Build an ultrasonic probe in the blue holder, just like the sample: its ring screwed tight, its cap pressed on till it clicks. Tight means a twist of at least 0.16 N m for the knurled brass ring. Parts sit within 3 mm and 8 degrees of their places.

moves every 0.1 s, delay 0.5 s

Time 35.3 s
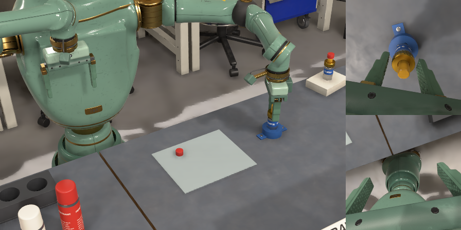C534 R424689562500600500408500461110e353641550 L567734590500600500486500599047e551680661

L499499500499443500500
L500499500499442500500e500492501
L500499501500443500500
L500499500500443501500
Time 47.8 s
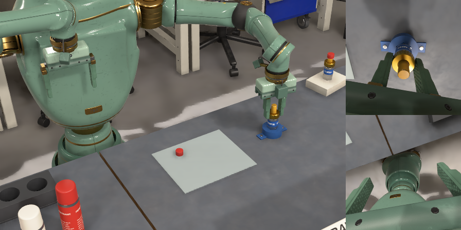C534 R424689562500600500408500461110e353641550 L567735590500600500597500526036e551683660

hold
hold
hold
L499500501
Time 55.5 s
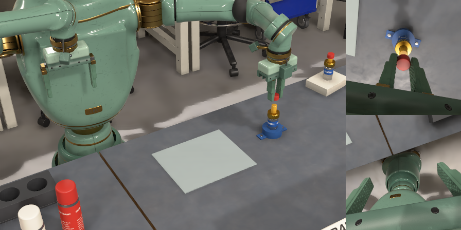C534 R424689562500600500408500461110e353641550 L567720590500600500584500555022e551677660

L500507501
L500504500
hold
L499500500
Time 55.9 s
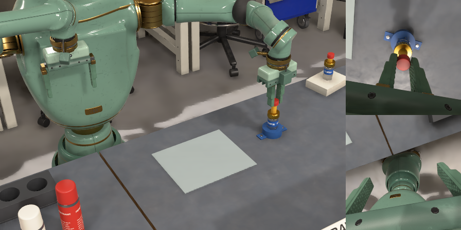C534 R424689562500600500408500461110e353641550 L567724590500600500584500555022e551678660

hold
hold
L500503501
L500505501
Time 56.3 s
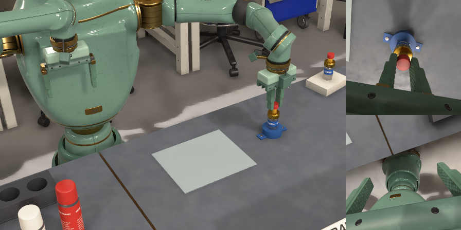C534 R424689562500600500408500461110e353641550 L567727590500600500584500555022e551679660

L500507501
L500508500
hold
hold
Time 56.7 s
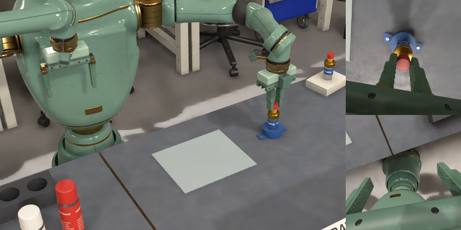C534 R424689562500600500408500461110e353641550 L567727590500600500584500555022e551679660

L500504501
L500500501
L500497500
L500495500
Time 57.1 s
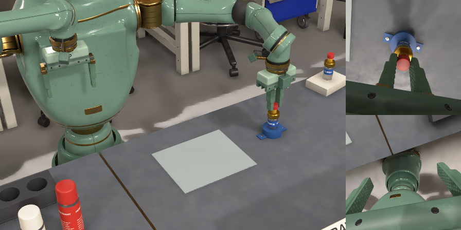C534 R424689562500600500408500461110e353641550 L567727590501600500584500555022e551679660

hold
hold
hold
hold
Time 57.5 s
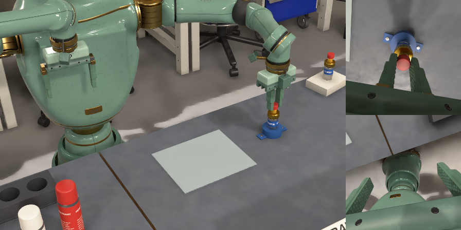C534 R424689562500600500408500461110e353641550 L567727590500600500584500555022e551679660

L500501501
L499503501
hold
L500500500500500500520
L500501500
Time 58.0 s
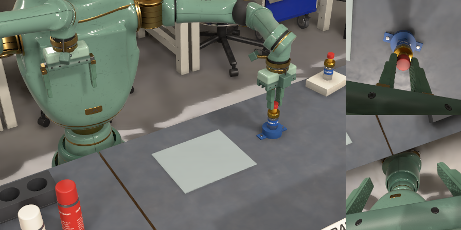C534 R424689562500600500408500461110e353641550 L567726590500600500584500555022e551679660

hold
hold
hold
hold
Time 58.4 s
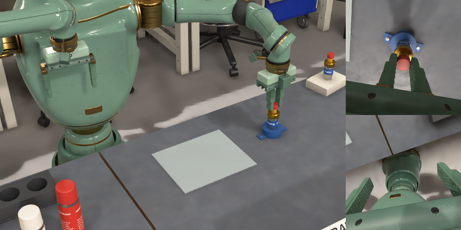C534 R424689562500600500408500461110e353641550 L567727590500600500584500555024e551679660

L500490501
L499480502
L497470506
L494465511
L490465518
L488470522
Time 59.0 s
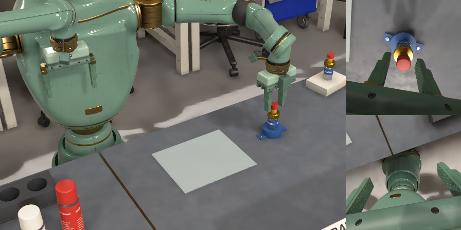C534 R424689562500600500408500461110e353641550 L567728590500600500584500555042e551679660

L490478519
L493486513
L496493507
hold
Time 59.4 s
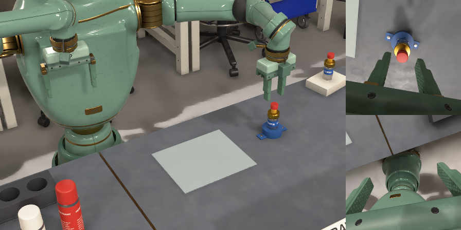C534 R424689562500600500408500461110e353641550 L565715593500600500584500555042e551675664

hold
hold
hold
hold
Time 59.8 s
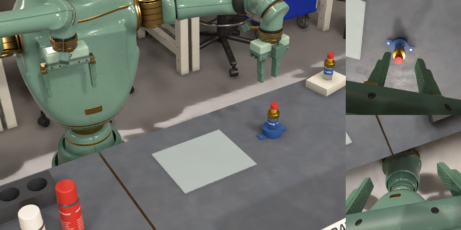C534 R424689562500600500408500461110e353641550 L562706600500600500584500555042e551673668

hold
hold
hold
hold
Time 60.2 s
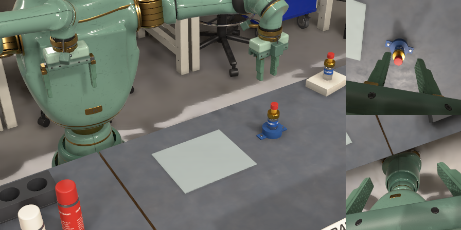C534 R424689562500600500408500461110e353641550 L561706600500600500584500555042e551672668

hold
hold
hold
hold
